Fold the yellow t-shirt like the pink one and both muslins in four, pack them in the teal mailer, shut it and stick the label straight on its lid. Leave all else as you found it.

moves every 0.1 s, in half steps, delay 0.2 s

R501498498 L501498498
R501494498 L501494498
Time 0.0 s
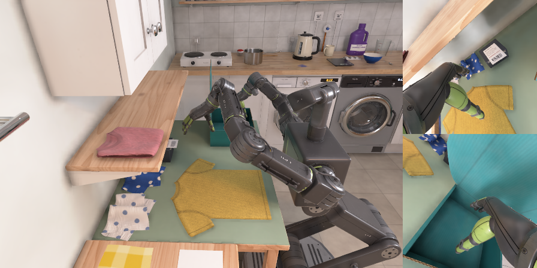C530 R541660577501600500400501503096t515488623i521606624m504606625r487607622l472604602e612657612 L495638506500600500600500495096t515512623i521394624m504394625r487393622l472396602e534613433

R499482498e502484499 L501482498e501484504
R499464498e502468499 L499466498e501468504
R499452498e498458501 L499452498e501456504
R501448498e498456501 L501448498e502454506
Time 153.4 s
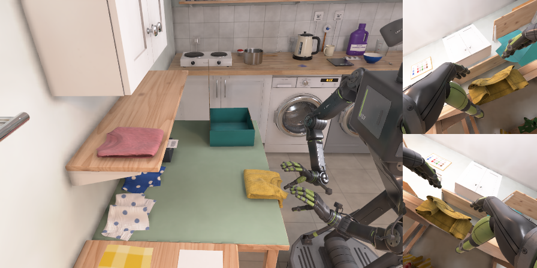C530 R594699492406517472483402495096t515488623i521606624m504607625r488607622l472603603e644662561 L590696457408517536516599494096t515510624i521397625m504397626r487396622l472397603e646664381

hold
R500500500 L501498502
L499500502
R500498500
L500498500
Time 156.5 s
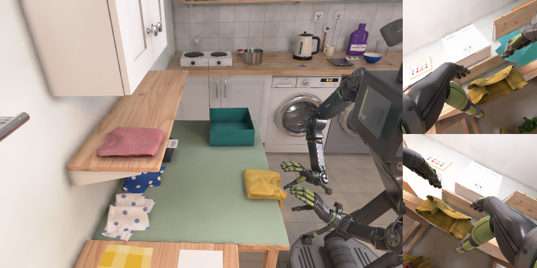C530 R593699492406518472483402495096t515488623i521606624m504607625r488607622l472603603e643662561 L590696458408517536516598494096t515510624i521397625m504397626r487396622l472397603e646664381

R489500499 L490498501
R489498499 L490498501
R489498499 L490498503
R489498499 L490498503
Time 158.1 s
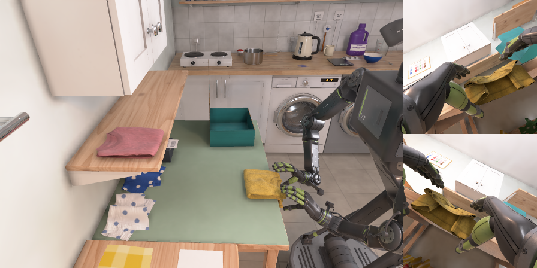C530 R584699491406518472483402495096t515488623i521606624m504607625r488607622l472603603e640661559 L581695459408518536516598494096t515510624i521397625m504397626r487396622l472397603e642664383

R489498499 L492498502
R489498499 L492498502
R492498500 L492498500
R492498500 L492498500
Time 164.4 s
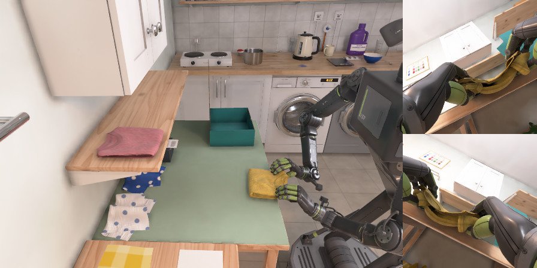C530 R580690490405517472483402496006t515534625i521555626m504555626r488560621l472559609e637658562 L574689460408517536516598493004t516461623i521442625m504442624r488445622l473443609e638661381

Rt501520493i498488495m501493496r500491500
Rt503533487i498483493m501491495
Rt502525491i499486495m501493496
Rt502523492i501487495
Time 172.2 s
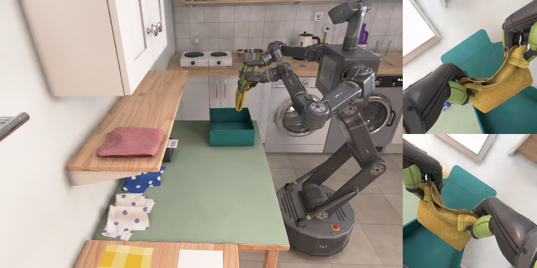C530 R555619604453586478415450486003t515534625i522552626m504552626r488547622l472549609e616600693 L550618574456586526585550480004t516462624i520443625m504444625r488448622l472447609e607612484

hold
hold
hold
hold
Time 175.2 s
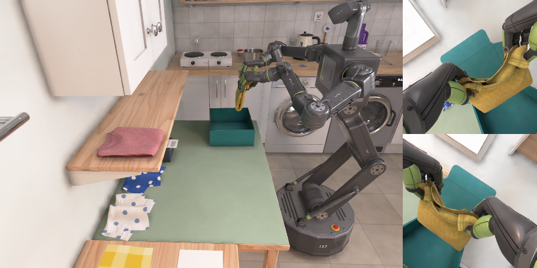C530 R555619604453586478415450486003t515534625i522552626m504552626r488547622l472549609e616600693 L550618574455586526584550480004t516462624i520443625m504444625r488448622l472447609e607612484

R466518499502498501500 L469520502498502501500
R469518500502498501500 L471518502496502501500
R469518500504500499500 L473516501
R469516500 L473516501
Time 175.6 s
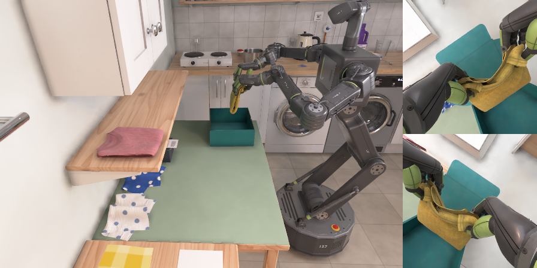C530 R547623604453586479415450485003t515534625i522552626m504552626r488547622l472549609e615602692 L542623574456586524584549479004t516462624i520443625m504444625r488448622l472447609e606614486

R469516500502500501500 L471518500498502501500
R467516501e491500488 L471518502
R468518503502500499500e491500488 L471518502498500501500
R471518502502500499500 L471520502498500501500
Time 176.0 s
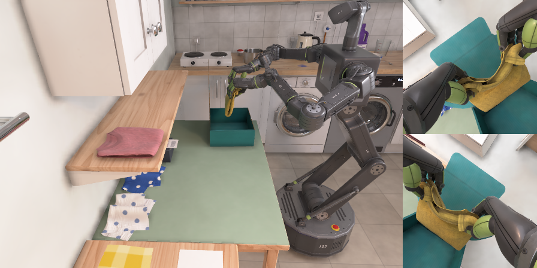C530 R540627604454586481415450484003t515534625i522552626m504552626r488547622l472549609e613604690 L536627575456587523584549477004t516462624i520443625m504444625r488448622l472447609e606616488

R473522501 L473522501
R475526500 L477524500
R477528500501500498500 L479528499500500500500e496504509
R479528499 L479530499499500498500e496504509
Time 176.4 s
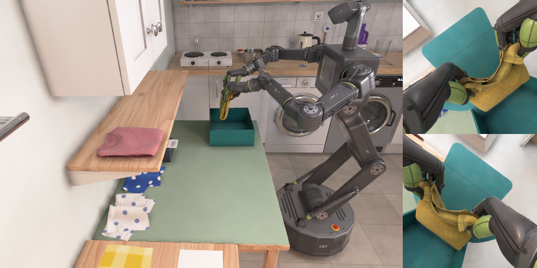C530 R533633605454587481414451483003t515534625i522552626m504552626r488547622l472549609e612606687 L529632575456587523584549476004t516462624i520443625m504444625r488448622l472447609e605618490

R479530499499500498500 L479528499499500498500
R480530501 L481530499499500498500
R480528501 L479528499
R480530501499500498500 L479528499499500498500
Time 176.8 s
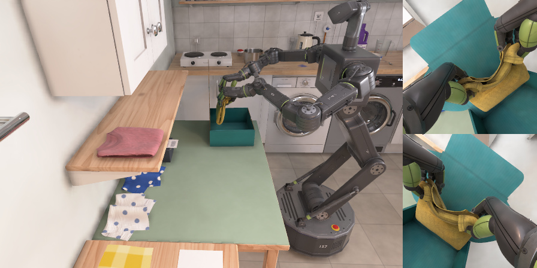C530 R527640604456588481414453483003t515534625i522552626m504552626r488547622l472549609e610608685 L524639575457588522585548476004t516462624i520443625m504444625r488448622l472447609e604619492

R480530501 L481530499
R485530500499500498500 L485532500499500498500
R491534498 L490534501
R494534500e494512487 L494534500
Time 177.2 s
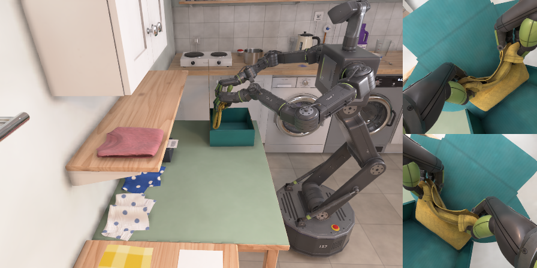C530 R523647605457588481413454483003t515534625i522552626m504552626r488547622l472549609e609612682 L519646575458588522585546476004t516462624i520443625m504444625r488448622l472447609e604622494

R496536501501500498500e497512490 L498536501499500498500
R500534500e500516492 L502534499
R506536500e502520493 L506534498
R513534501 L512536499
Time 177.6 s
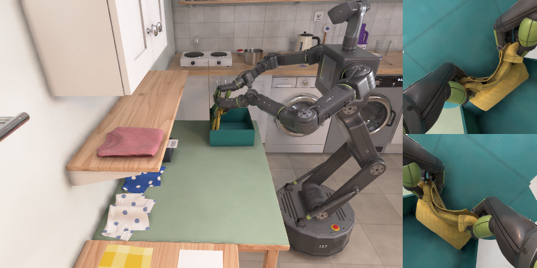C530 R521655604458589481412455483003t515534625i522552626m504552626r488547622l472549609e609615680 L517654575459589522586545476004t516462624i520443625m504444625r488448622l472447609e604625496

R516534500 L518532499
R521530501 L523530500
R525528501 L525528500
R529528500 L529526500
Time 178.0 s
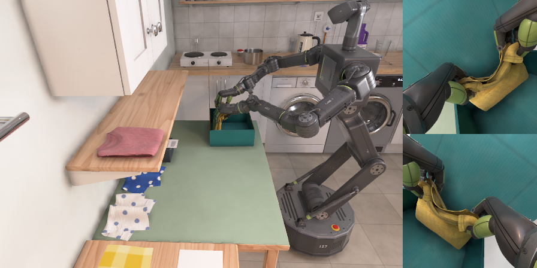C530 R523663604458589481412455483003t515534625i522552626m504552626r488547622l472549609e610620680 L520662575459589522586545476004t516462624i520443625m504444625r488448622l472447609e606630496

R531526500501500502500 L531524500501500502500e514516492
R533524499 L533524499
R533522499501500502500 L533522499501500502500
R535520499501500502500 L535520499
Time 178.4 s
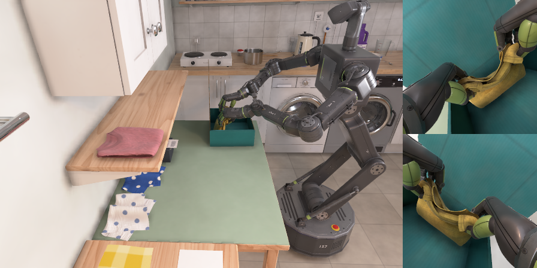C530 R529669604457588481413454483003t515534625i522552626m504552626r488547622l472549609e614625682 L526668575459588522586546476004t516462624i520443625m504444625r488448622l472447609e610634495

R537516500501500502500e515514508 L537514500501500502500
R537514500501500502500e515512510 L539512500
R535514501501500502500e515514508 L537512500501500502500
R523508500e509510504 L523508500
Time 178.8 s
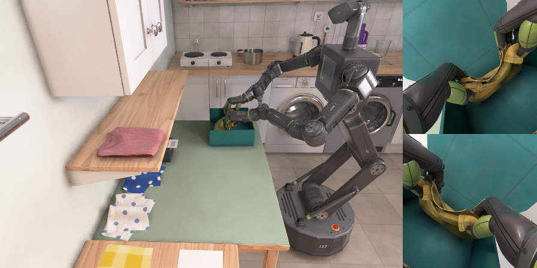C530 R537673604456588481413453483003t515534625i522552626m504552626r488547622l472549609e617629684 L533672575457588522585547476004t516462624i520443625m504444625r488448622l472447609e614638493

R510500499e502502499
Re498498499 L502498499
hold
hold
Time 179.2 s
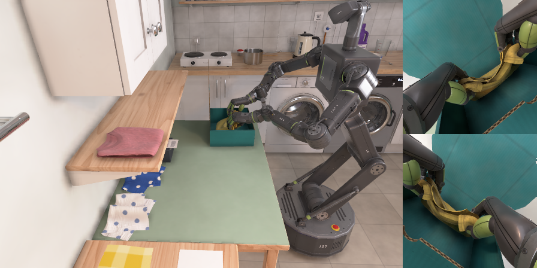C530 R541675604455588482414452483003t515534625i522552626m504552626r488547622l472549609e620631685 L537674575457587522585548476004t516462624i520443625m504444625r488448622l472447609e617641491

hold
L502498499
hold
R506504500499500496500 L506504500499500496500
R511508501500500492500 L513508501498500492500
R515510500499500490500 L516510500499500490500
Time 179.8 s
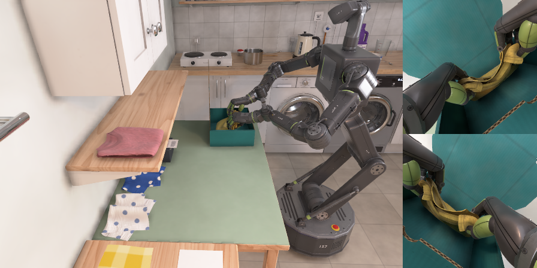C530 R541675604455588481414452483003t515534625i522552626m504552626r488547622l472549609e620631685 L537674575457587522585548476004t516462624i520443625m504444625r488448622l472447609e617641491

R515508500499500490500 L516510498499500490500
R513510501499500490500 L514508498499502490500
R513510501499500490500 L513508501499502490500
L508504500
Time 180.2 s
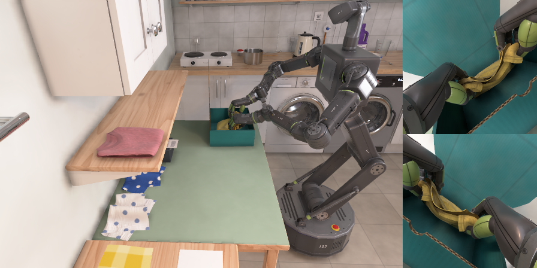C530 R543677604461590481411458483003t515534625i522552626m504552626r488547622l472549609e620630686 L540677575463590522588542476004t516462624i520443625m504444625r488448622l472447609e617640491

L504500499499500498500
hold
hold
hold
Li500510497
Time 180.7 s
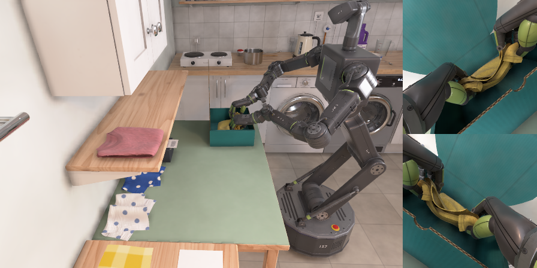C530 R545679605466592481409462483003t515534625i522552626m504552626r488547622l472549609e620630686 L541678575468592522589537475004t516462624i520443625m504444625r488448622l472447609e617639491

Rt501516495i498495498m500499499r499505501l499505501 Lt500491496i500505498m500500499r500496500l499495501
Rt500501498i499508500m500510500r500510500l498513501 Lt500504500i501495500m500492500r500492500l499489501
Rt500491499i499517499m500518500r500520500l500519500 Lt499513501i501488500m500488501r500482501l500487500
Rt500488499i500517499m500516499l501517499 Lt499515501i500488500m500489500r500486500l501486499
Rt500489500m500509499r500509500 L502496501500498500500i500492500m500494500r500491499l500491499
R502498499499500498500t500496500i500504500m500502500r500505500l501505499 Lt500504500i500498500r500497499l500495500
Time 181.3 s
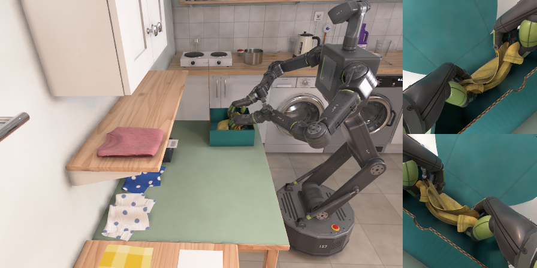C530 R545679605466592481409462483020t515530624i521563625m504565626r488563622l471565610e620630686 L541678575468592522589537475021t515470624i521434625m504434625r488435622l472435610e617639491

Ll500498500
Ri500499500 L502498499
hold
hold
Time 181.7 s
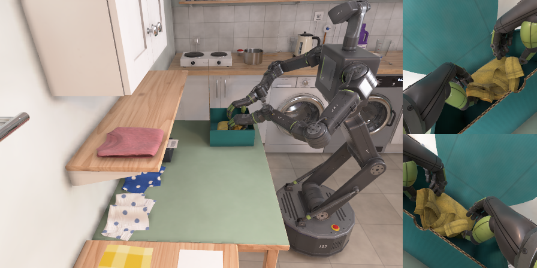C530 R545679605466592481409463483033t515523624i521571625m504570626r488570622l473572609e619630686 L541678575467592521590537476032t515477624i521430625m504430625r488430621l472428609e616640491

hold
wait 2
R504496499 L504496499
R513488501501500504500 L510488499501500502500
R519480501502502508500 L518478497502500506500
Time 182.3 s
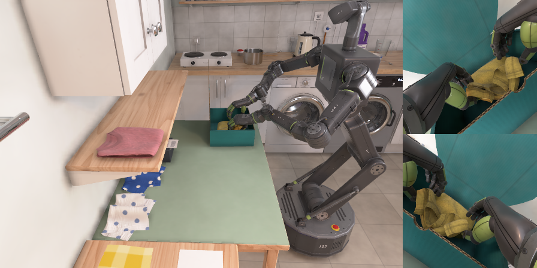C530 R545679605466592481409463483032t515523624i521570625m504570626r488570622l473572609e619630686 L541678575467592521590537476031t515477624i521430625m504430625r488430621l472427609e616640491

R523476502500502508500 L520474497502500508500
R523476502500500508500 L520476499500500508500
R521476501502500508500 L520476499500500506500e504494491
R517474502502500508500 L518474497500500506500e501490489
